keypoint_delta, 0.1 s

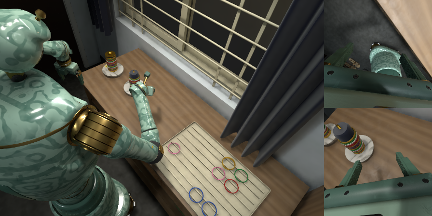R -54 823 791, 10 67 73, 99 0 -14, 81. L -472 814 833, 0 100 1, 97 0 -26, 110. Base. Camera 980, 4 78 62, 100 -5 0

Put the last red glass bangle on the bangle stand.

R526508462528502507523500479 L500500500
